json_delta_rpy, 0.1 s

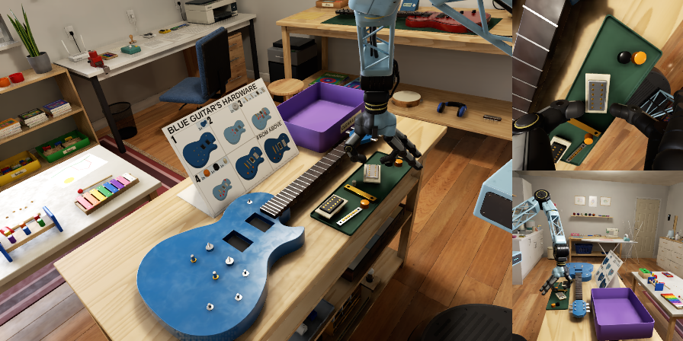R 532 54 66, -2 -2 -100, -80 -60 3, 38, tips 0 -32 158, 30 124 157, 0 29 160, -30 123 158. Camera -12 812 698, 70 -43 -57, -59 -80 -12

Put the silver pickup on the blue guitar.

{"arm": {"position": {"x": -0.9, "y": -0.1, "z": -1.2}}}
